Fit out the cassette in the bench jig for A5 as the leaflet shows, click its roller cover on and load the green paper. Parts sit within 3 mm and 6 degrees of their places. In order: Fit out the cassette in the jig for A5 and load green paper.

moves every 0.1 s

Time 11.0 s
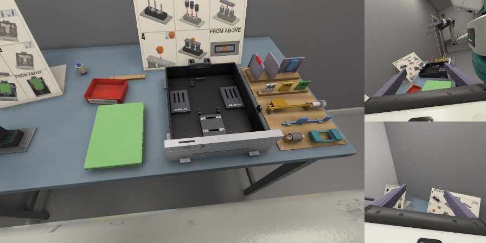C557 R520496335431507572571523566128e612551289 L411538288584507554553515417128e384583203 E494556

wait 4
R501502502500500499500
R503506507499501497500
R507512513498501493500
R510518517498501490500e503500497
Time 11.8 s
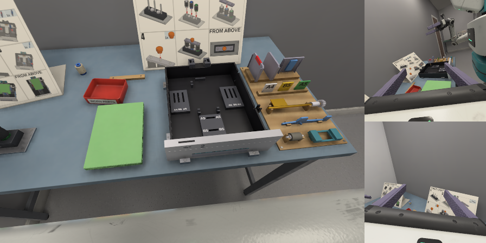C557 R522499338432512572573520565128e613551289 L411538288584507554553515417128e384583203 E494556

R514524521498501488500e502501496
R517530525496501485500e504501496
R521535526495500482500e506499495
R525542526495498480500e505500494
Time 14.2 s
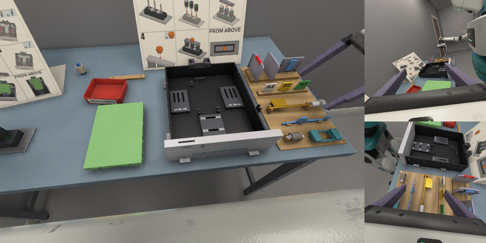C557 R595587339443582494489500599128e627548270 L411538288584507554553515417128e384583203 E494556

hold
hold
hold
R499500500500499500500
R499501500500499500460
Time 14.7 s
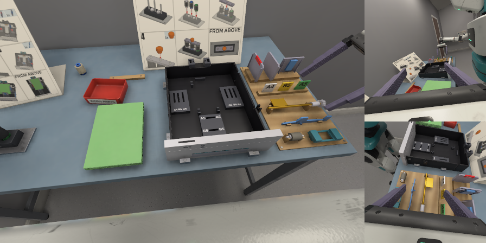C557 R596587339443582493488500599128e627548270 L411538288584507554553515417128e384583203 E494556

R500508501499500500460
R500516501499500500460
R500519501
R500519500
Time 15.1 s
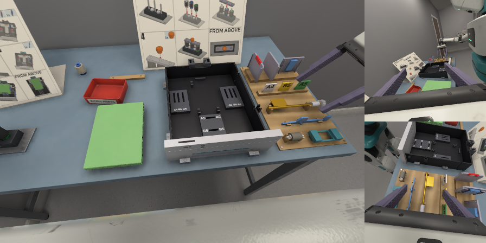C557 R596592339443582492488501599109e626550271 L411538288584507554553515417128e384583203 E494556

R500518500500500499460
R500517500500500499460
R500517501500500500460
R500517500500500500460
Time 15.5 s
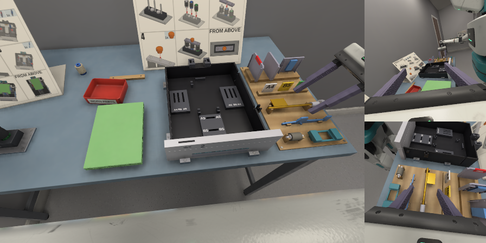C557 R596600339443582492488501599069e626552270 L411538288584507554553515417128e384583203 E494556

R500515500501500500465
R500512500
R500507500
hold
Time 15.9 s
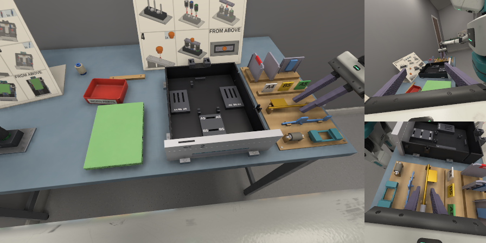C557 R595605339443582493488500599034e626554270 L411538288584507554553515417128e384583203 E494556

hold
R500499500500500500466
hold
hold
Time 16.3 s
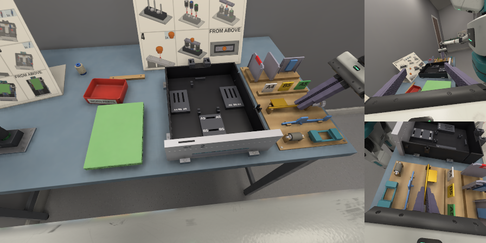C557 R595605339443582493487500599007e626554269 L411538288584507554553515417128e384583203 E494556

R500500500
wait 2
R500490500
R497479502
R486472507
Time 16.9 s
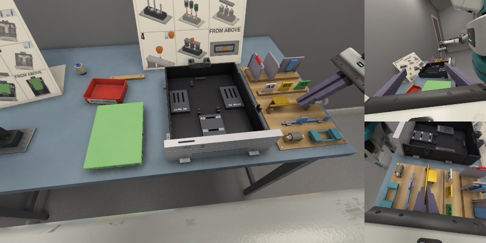C557 R595601340443582493488500599007e626552270 L411538288584507554553515417128e384583203 E494556

R473471513
R463474518
R457479521
R454484523
